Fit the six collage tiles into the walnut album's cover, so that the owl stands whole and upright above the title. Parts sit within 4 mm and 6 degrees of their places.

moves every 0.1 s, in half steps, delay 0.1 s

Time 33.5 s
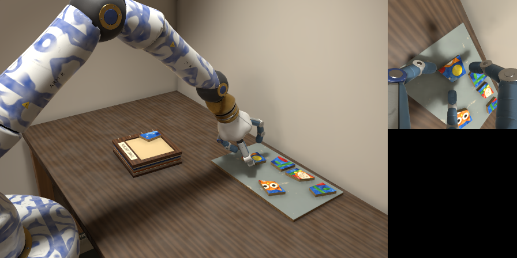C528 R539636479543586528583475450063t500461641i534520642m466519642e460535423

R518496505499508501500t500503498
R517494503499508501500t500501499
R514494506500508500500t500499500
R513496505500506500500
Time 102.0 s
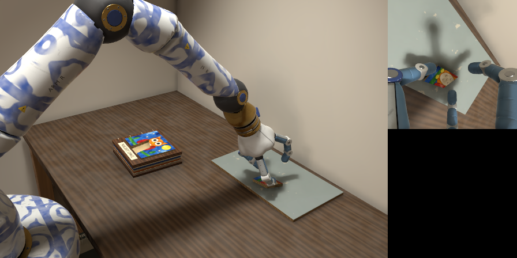C528 R550635455547587517570475433061t500461640i533519640m466519640e464533413

R499496499494504522500t500505498i497499499m503499499
R499496499491508534500t500505499i494497499m506497499
R494500497487510545500t500501499i499500498m501500498
R493504498487510548500t500500499i500500499m501500499
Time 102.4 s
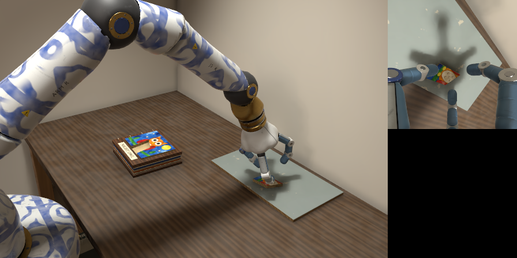C528 R549635455535593512571482431053t500466638i530517638m470517638e468536412

R493508498487508545500t500500501i497498498m503498498
R493512498489506535500t500499499i501500499m499500499
R494512497491504522500t500500499i500500499m500500499
R497508497495502510500t500503498i497498498m503498498
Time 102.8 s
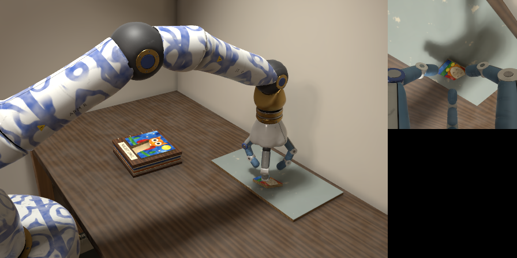C528 R547636454505600502569498428049t500466638i528516636m472516636e477550414

Rt500500498i501501499m499501499
hold
hold
R501510501
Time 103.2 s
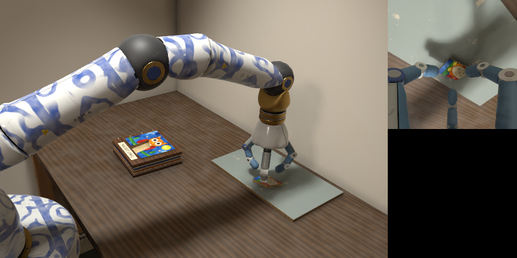C528 R546637454500600500569500427050t500466635i528516635m472516635e479554415

R501518501
R501526501
R500526500t500502498i498499497m502499497
R500522500t500502499i498499499m503498499
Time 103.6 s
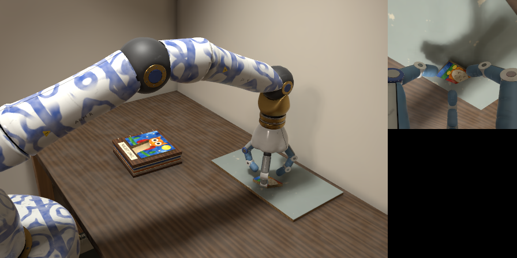C528 R547641454500600500569500427052t500466635i529517635m471517635e479556415

R500514500t500504499i495497498m505497498
Rt500501500i500499500m500499500
Rt500501500i497498498m503498498
Rt500500499i499500499m500500499
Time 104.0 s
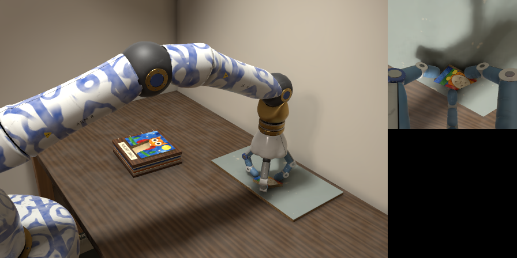C528 R547644454500600500569500427045t500469634i526515633m474515633e480557416

Rt500499500i497499499m503499499
Rt500502499i495497498m505498498
Rt500504499i496498500m504498500
Ri500500501m500500501
Rt500505500
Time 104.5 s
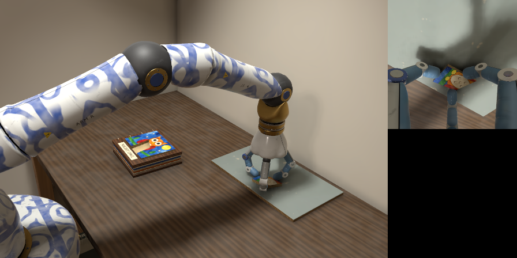C528 R547644454501600500569500427041t500470633i524513632m476513632e480557416

Rt500502500i497499499m503499499
Rt500503499i494497497m506497497
R500500500t500502498i493496496m507496496
R500496500
R500490500m507497497
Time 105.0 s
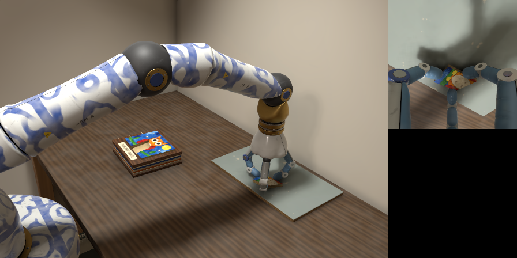C528 R547644454500600500569500427039t500473632i524513633m476513633e480557416

R500480500i493498497
R500474500
R500482500t500503499
hold
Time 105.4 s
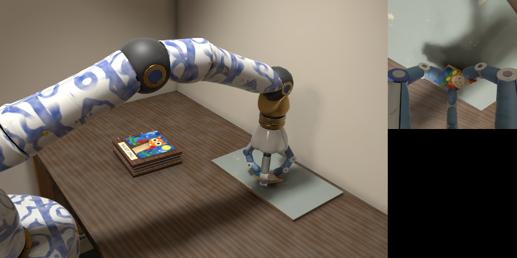C528 R547640454501600500569500427039t500473632i524513633m476513633e479555415

hold
hold
R490484504500494500500
R479470509500486500500
R459458514500476500500
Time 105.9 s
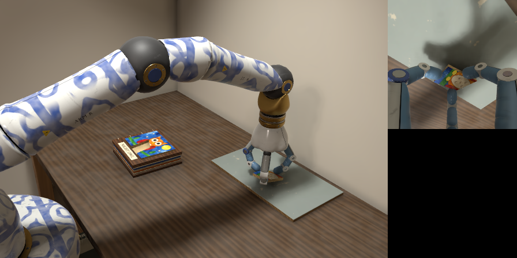C528 R546638455500600500570500428039t500473632i524513633m476513633e479554415

R440452521500466500500
R424452528500458500500
R413458533500454500500
R406468534500452500500i492498496m508498496e458444490
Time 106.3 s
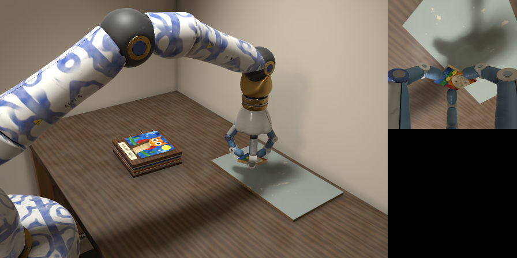C528 R534629459501600500585499447039t500473632i524513633m476513633e471541414

R403474534499450501500e461452490
R401480536499448501500
R401488536500450500500i492499497m507499497
R401494536500450500500
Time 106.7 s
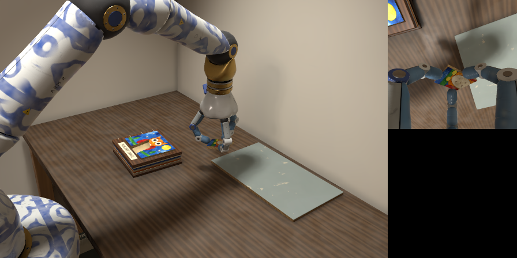C528 R514624466501600501598499481039t500473632i524513633m476513633e462530413

R401496536500450500500t500502500
R400502537500450500500
R399508535499450501500t500501500
R403514534499450501500
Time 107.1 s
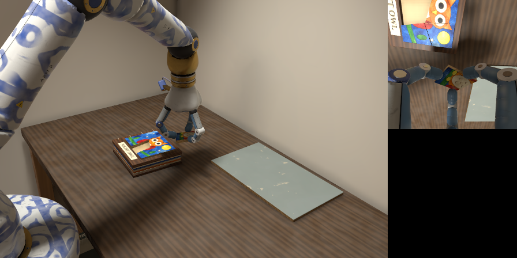C528 R493623474502600501598498518039t500474633i524513633m476514633e454524413

R407520533500450500500i492499496
R417526529500456500500
R430528522500462500500
R451528516500472500500
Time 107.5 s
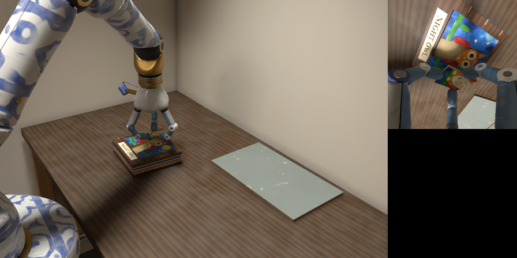C528 R474628481502600501585498552039t500474633i524513633m476514633e449522417

R471522511501482501500
R487512504501492501500
R496504501
hold
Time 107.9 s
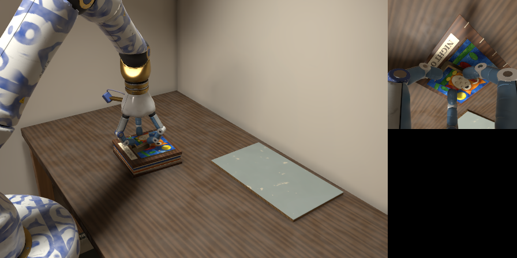C528 R466632483501600501577499564039t500474633i524513632m476514633e449524419

Rm508499496
hold
R500502497496500501500
R500506497493498501500
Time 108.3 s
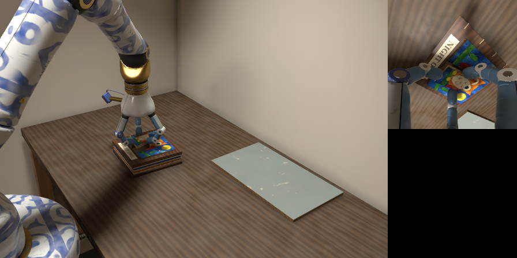C528 R466632484501600501577499564039t500474633i524513632m476514632e449524419

R499512499493498501500
R499516499
R500516500
R500512500
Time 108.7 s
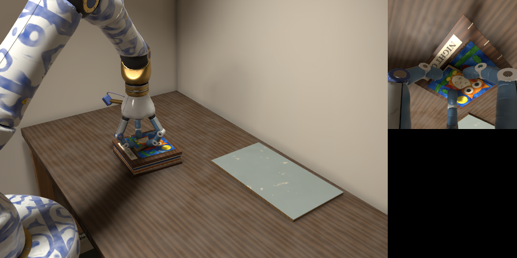C528 R466635483500600497576502565039t500474633i524513632m476514632e449526422

R500508500
hold
hold
hold
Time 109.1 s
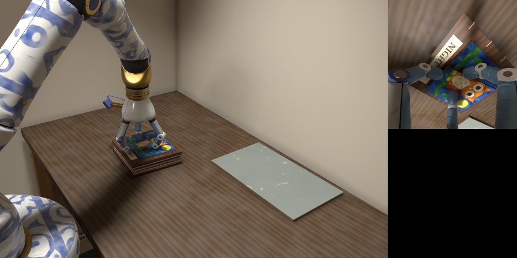C528 R466637483500600497576502565039t500474633i524513632m476514632e450526422

Rt500500499i496500499m504499499
Rt500499500i499500500m501500500
Ri501501500m499501500
Rt500498501i502501500m498501500
Rt500497500i503501500m497502500
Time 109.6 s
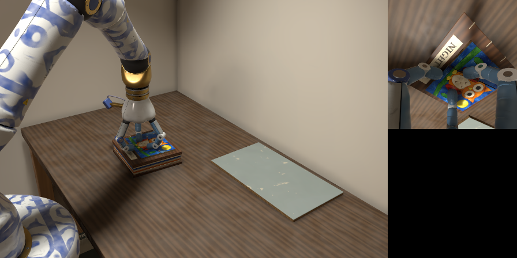C528 R466637483500600497576502565040t500473632i525514633m475514633e450526422

Rt500496500i502501500m498501500
Ri501501500
hold
hold
hold
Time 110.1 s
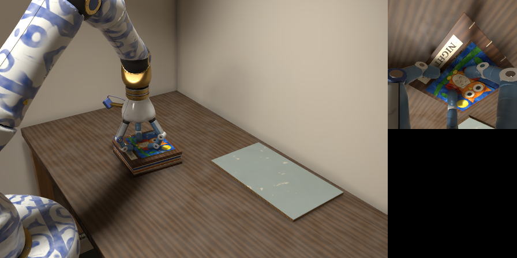C528 R466637483500600497576502565046t500469633i527515633m473516633e450526422

R500498500
hold
R500494500
R500490500
R500484500
R500478500e500492489
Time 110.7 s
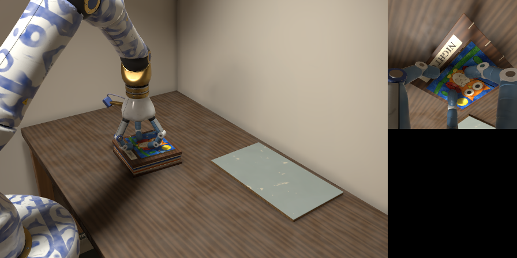C528 R466635483500600497576502565046t500469633i527515633m473516633e450526422

R500478500e500492489
Re500496494
R500498500
hold
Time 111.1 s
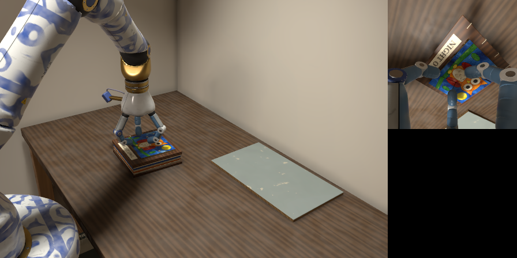C528 R466632483500600497576502565046t500469633i527515633m473516633e449525420

hold
R499486499501502499500t500496504i506504506m495503506
R500470497504504496500t500491511i509506512m491505512
R497452494509510495500t500485513i514508513m487508513
R496440490513514493500t500483509i515509508m485509508
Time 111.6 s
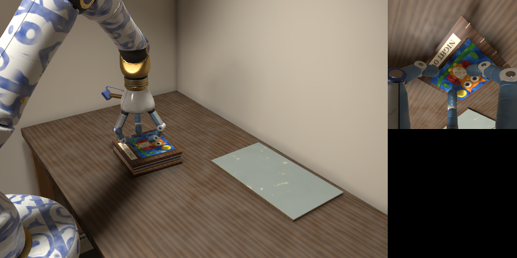C528 R466629483502600498577500564056t500465637i532518639m468518638e448523419

R496430484521522491500t500481504i515509503m484509503
R492428480529530487500t500481501i516509501m484509501
R491436476533534488500t500481500i516509500m484509500
R491450476534534490500t500481500i516509500m484509500
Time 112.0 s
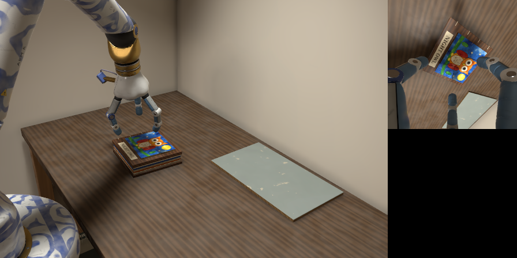C528 R465615480510599513586485549099t500442647i550529647m450529647e437512407

R492458474537534490500t500484500i516509499m484509499
R491464473538532491500
R492468477536528494500t500494500
R495472480530524497500t500496499m498501500
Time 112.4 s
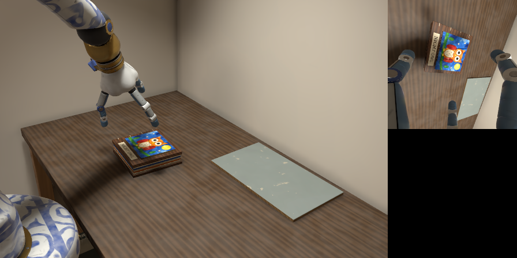C528 R463606475524591535593468520142t500421647i569540646m431540646e420504393

R498476486523516498500t500498500
R497480491516510499500
R500488497
R500496500503502500500
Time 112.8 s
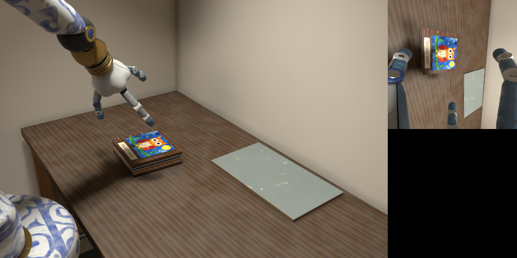C528 R463601473531582547593464501142t500418647i571541646m429541646e410503386

hold
hold
hold
hold
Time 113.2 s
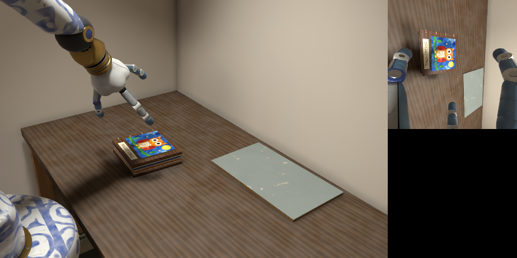C528 R463600473532582548593464500142t500418647i571541646m429541646e410503385

hold
hold
hold
hold
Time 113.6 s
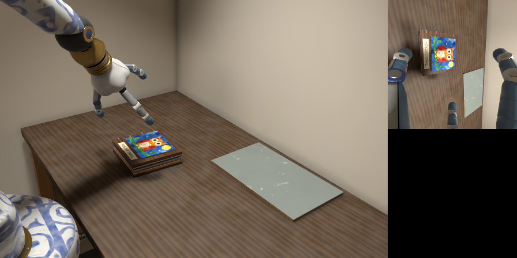C528 R463600473532582548593464500142t500418647i571541646m429541646e410503385

hold
hold
